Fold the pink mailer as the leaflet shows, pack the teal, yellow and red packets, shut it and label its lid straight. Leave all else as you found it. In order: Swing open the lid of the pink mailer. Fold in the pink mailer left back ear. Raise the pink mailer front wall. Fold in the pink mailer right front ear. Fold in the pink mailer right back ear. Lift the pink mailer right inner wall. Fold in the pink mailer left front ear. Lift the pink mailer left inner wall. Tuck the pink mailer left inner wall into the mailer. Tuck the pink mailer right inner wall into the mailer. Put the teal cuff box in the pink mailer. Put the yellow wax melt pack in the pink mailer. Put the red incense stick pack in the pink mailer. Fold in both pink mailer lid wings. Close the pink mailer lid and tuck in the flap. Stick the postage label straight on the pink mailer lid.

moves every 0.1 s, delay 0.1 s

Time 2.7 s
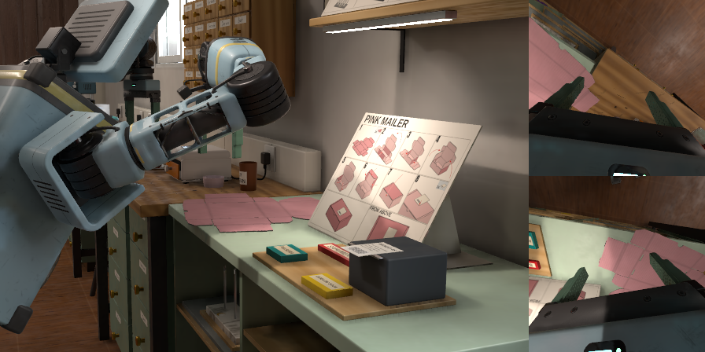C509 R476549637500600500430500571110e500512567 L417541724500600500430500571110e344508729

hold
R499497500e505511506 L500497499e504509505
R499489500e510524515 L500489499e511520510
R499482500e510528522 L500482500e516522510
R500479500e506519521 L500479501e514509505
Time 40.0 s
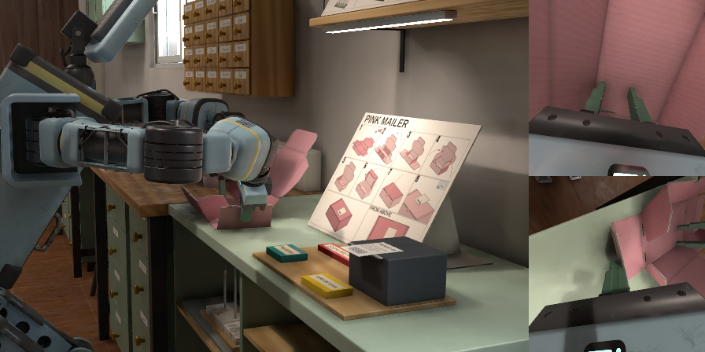C509 R490582637485582556478442579000e467535537 L481591698505598484404500473040e424530761

R496479523496500499500e513487519
R496481524492500498500e516481526
R495483527488500497500e519478535
R494489529485500496500e521478543
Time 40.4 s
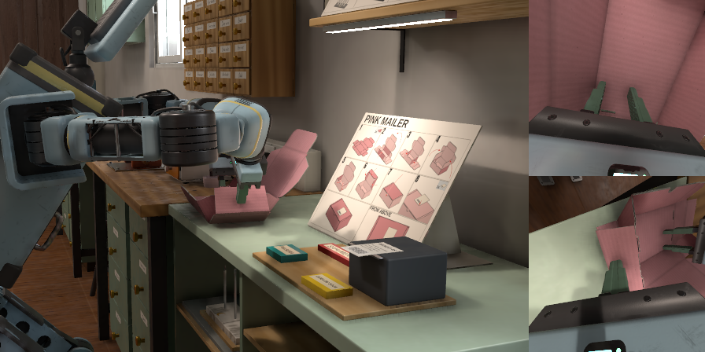C509 R487574647487587547476451584000e474528548 L481591698505598483404501473040e424530761

R494495530484501496500e518477548
R495499528484501496500
R496502524485500496500
R498503515490500497500
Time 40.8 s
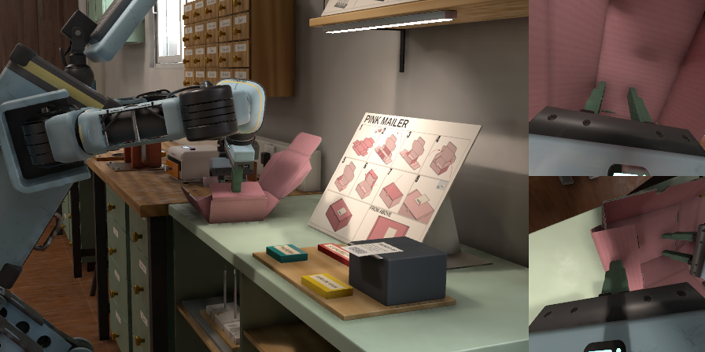C509 R484572658492596527474472593000e480519567 L481591698505598483404501473040e424530761

R501502505
R505497493499501500500
R507489485500502500500
R508480478499506501500
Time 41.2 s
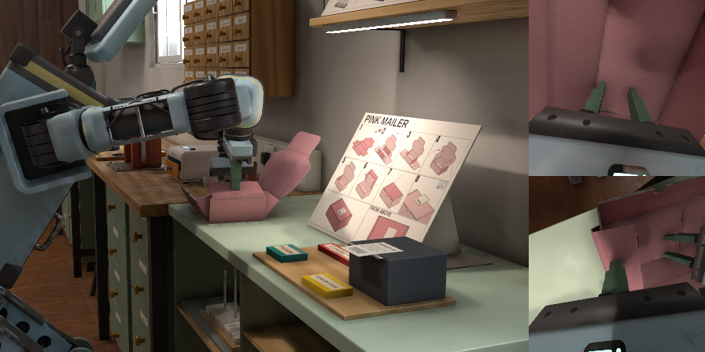C509 R484570656493597524475475594000e479518567 L481591698505598483404500473040e424530761

R508474475498509502500
R508472478497515502500
R507474483496520503500e492482492
R505479489495523504500e494482499
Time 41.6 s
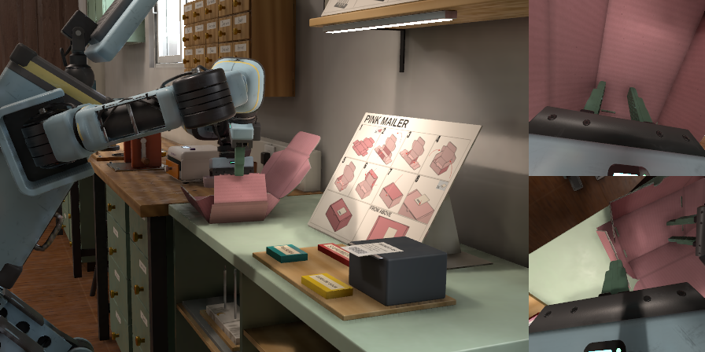C509 R487559647495598521496479598000e476512560 L481591698505598483404501473040e424530761

R504484493494522504500e496485502
R503492497496513502500
hold
hold
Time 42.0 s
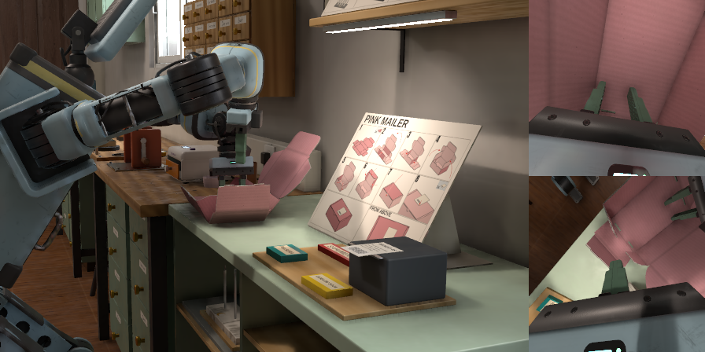C509 R488554644496598517517484597000e475508561 L481591698505598483404500473040e424530761

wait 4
R501502501
hold
hold
R502501501
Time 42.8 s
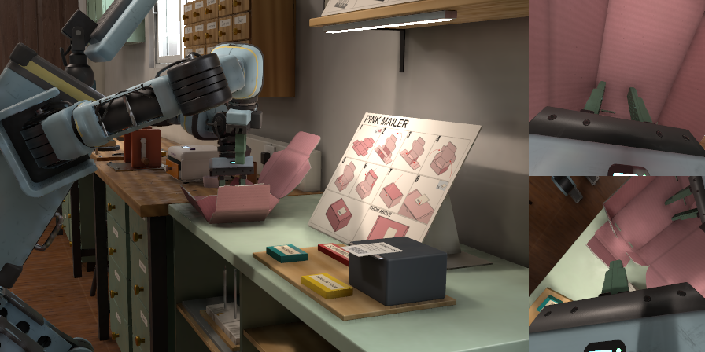C509 R487554645496598517516484597000e475508561 L481591698505598483404501473040e424530761

R502501503500502501510 L499514501500500501494
R499504512499510502507 L498504501
R495508524499520503513 L497491501500499501484
R492514534499530505500 L494475502
R490518536499536506515e505493534 L490463503500502499491
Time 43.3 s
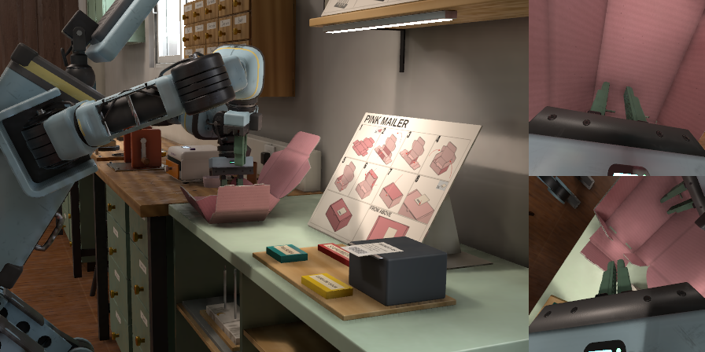C509 R486557652495598517537486592015e477507569 L480588699504599484404499472023e423528762

R490522533498539506500 L484467505500507498500
R492526528499540506512 L478474508500512497493
R494531524499540507500 L467480512499517495500e472490524
R495535520499538506500 L458484515499520494495
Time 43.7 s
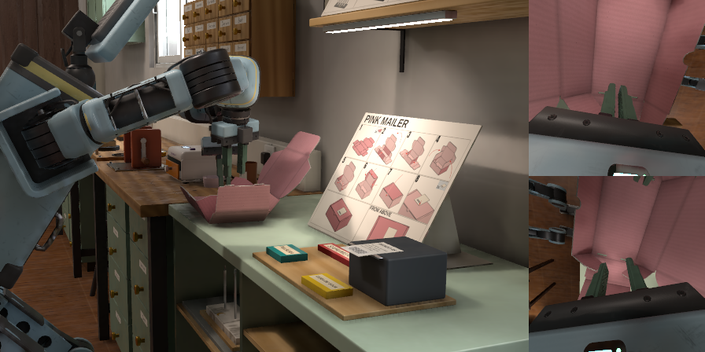C509 R482567665495599516582494557038e478507581 L472575701506598483401503485004e415522769

R496539513499526504500 L451489515500522494500
R498543507500514502500e505515511 L449495512501523494500
R499539502e504513507 L450504507502522495500
R499532500500501500503 L454512504502521495500
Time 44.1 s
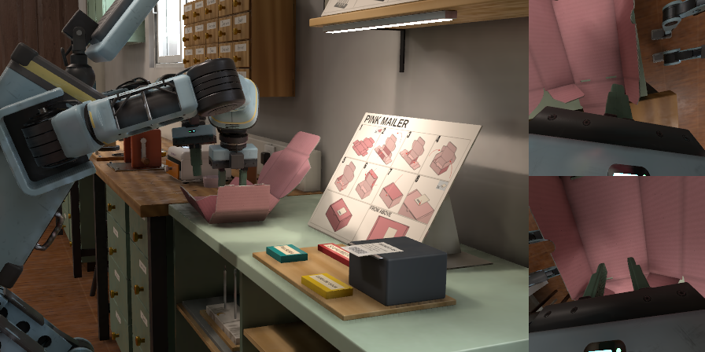C509 R481584670495599516596500527038e480512587 L451572707510598481402513517000e399523780

R500524499500500500500 L464518501502519496500
R500519499 L475522499502516497500
R501511500 L487524496501513498500
L496523494501509499500e504509500
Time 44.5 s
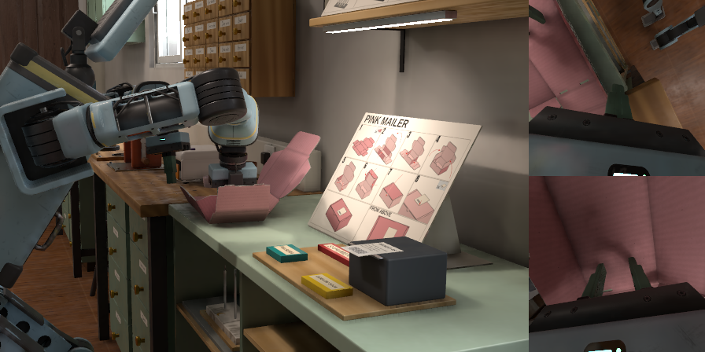C509 R481591670495598517596500527041e481515588 L437579707511598481411518542000e392528784

L500515496501505500500e505503499
hold
hold
hold
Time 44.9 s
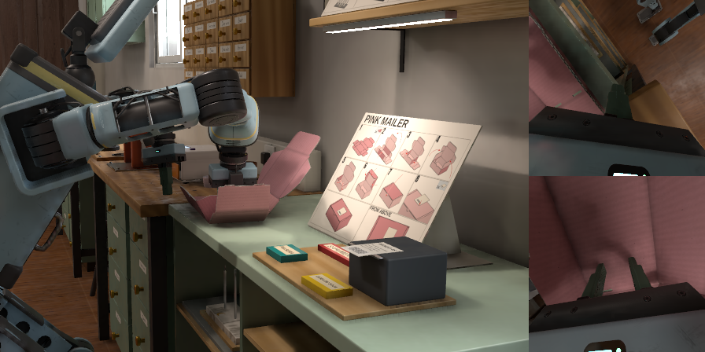C509 R481591670495598517596500527041e481515588 L437584706510598482414518548000e394529783

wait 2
L506507508497491504500
L511512516494484507500
L517507519494484507500
L523497517496488504500
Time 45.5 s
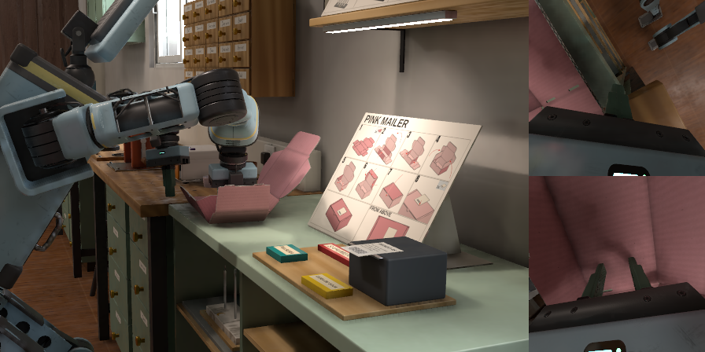C509 R481591670495599516596500527041e481515588 L439587710507597478407515534000e391532785

L527491513497490502500
L531490510497490501500e506495498
L533491504494488498500e505497498
L533493497490487496500e503500499
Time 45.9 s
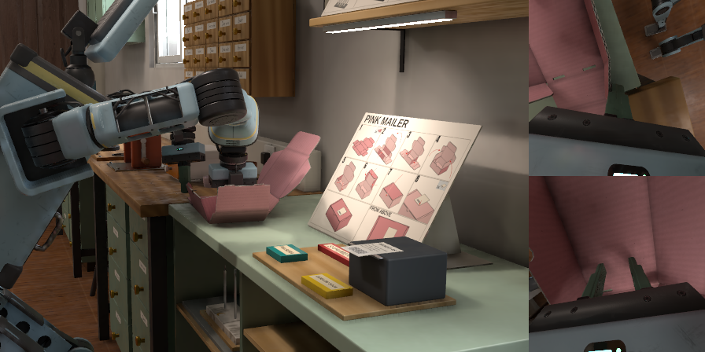C509 R481591670495599517596500527041e481515588 L451583715508596473403514518000e392531784

L527495490489486496500e503503499
L519495483490486498500
L511494476492485502500
L504496472494484506500
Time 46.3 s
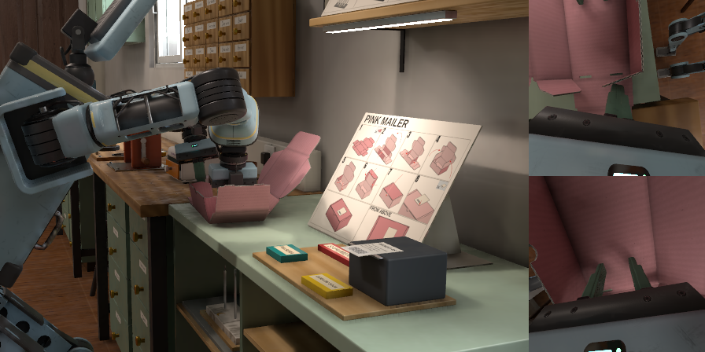C509 R481591670495599516596500527041e481515588 L461581709519591462402518495000e396531782

L498500472496485506500
L495502477497487506500
L504495492496490507500
L515487508495494507500
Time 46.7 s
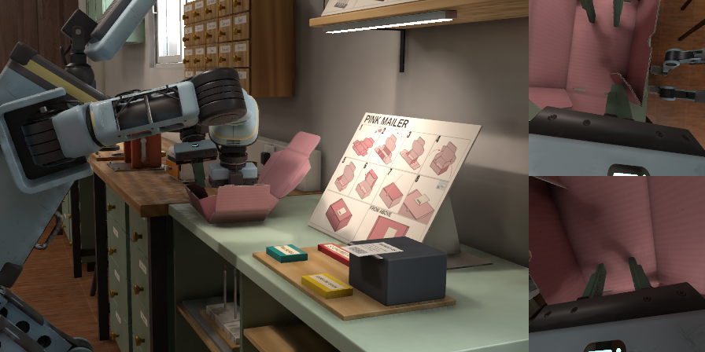C509 R481591670495599517596500527041e481515588 L460580699518590461404508474000e401531780

L519483521497504504500
L518483529502515500500
L513486536508527493500
L507491539512535488500e494493503
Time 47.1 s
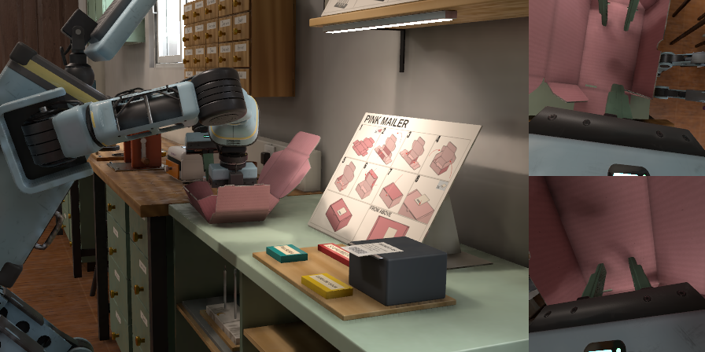C509 R481591670495599516596500527041e481515588 L467573708511591459401505485000e401529779

L501495540513538487500e493493503
L496498539514540489500e490496505
L493504537515541492500e492498504
L492510536517541494500
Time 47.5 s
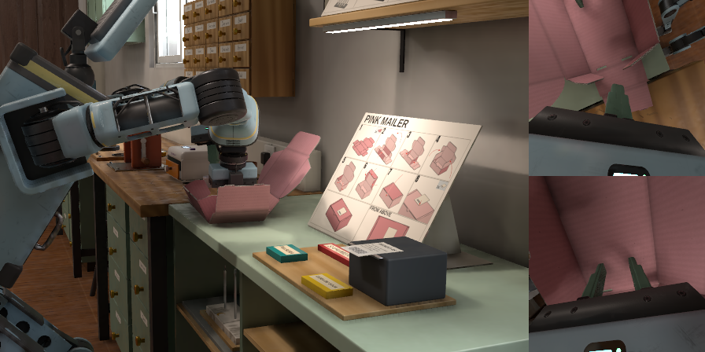C509 R481591670495599517596500527041e481515588 L466571725507596472412519543000e398528781

L492515535517541497500
L492520534517540499500
L493527532514534500500
L494531528511527501500
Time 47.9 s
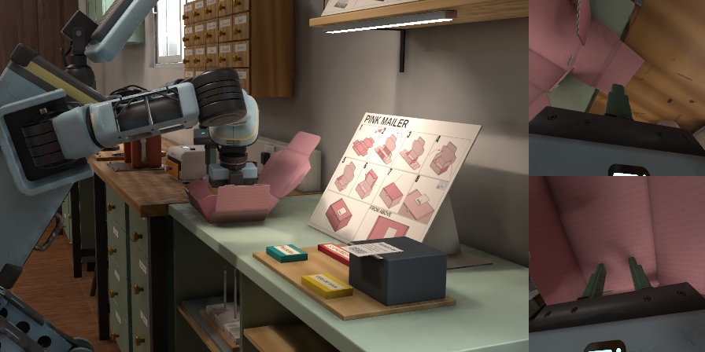C509 R481591670495598517596500527041e481515588 L462578740501600494452506588000e396530782

L496530519507518502500e496505502
L498527510504511502500e500505500
L500523503
L501521500500500500500
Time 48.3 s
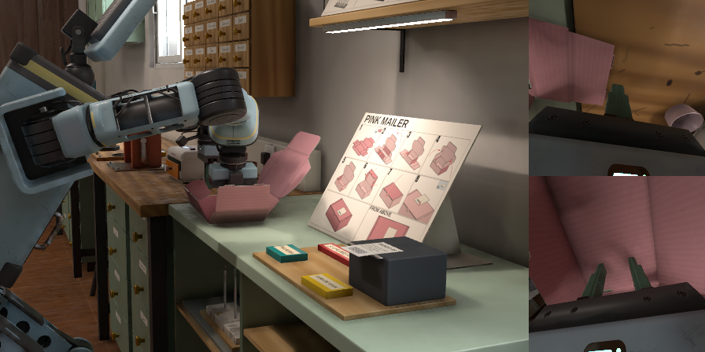C509 R481591670495598517596500527041e481515588 L460589747499600503474496597000e395533783

L502512499
hold
L501506500500499500500
hold
hold
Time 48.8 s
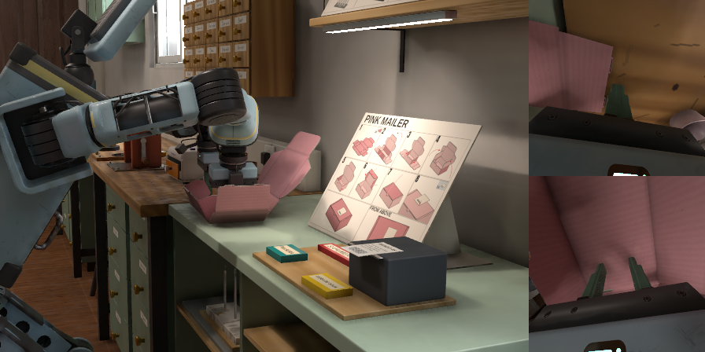C509 R481591670495598517596500527041e481515588 L460592746500600503473497596000e394534783

R501514500 L502506497
R501516500 L503505494
L504504491
L504503490
L503503492
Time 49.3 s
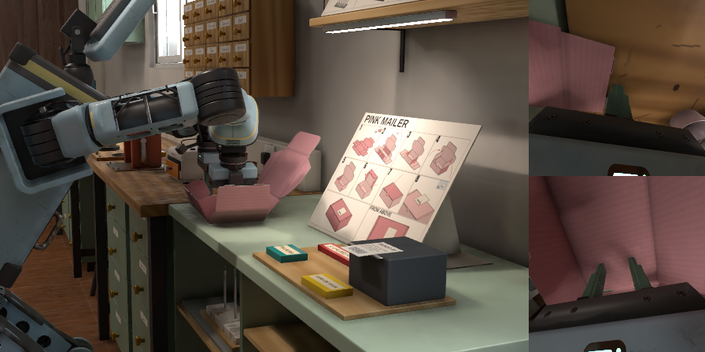C509 R481591670495599516596500527041e481515588 L461592745499600504473496596000e396534782

L503502495
L502496496
L503488495
L504480491497500500500
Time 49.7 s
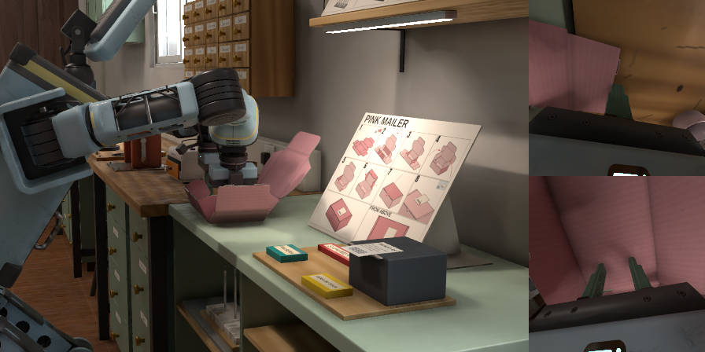C509 R481591670495599516596500527041e481515588 L461591744499600504473496596000e397533782

L505478487493500499500
L506482483485500496500
L506490482478500494500
L506497483474501493500
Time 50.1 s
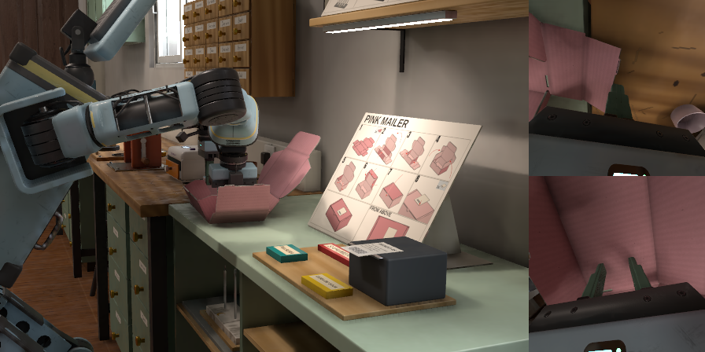C509 R481591670495599516596500527041e481515588 L462582740503600491472509596000e393532784

L506504485472501493500
L505511489473500493500e477515508
L504516491476499493500
R501516499 L505519490483499495500
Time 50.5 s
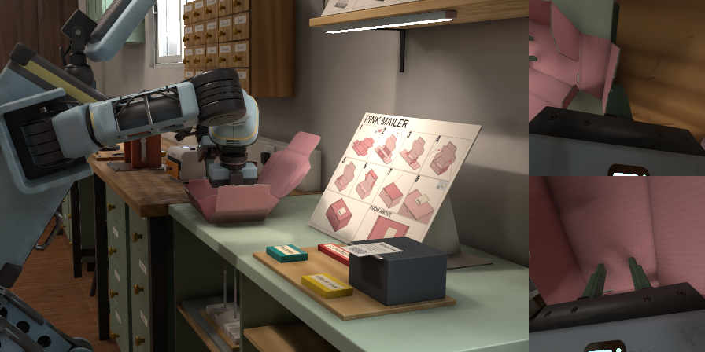C509 R481591670495599517596500527041e481515588 L463585735512588455476547585000e384539787

L505518490491500498500
L504516492
L504513492
L504506489500501501500
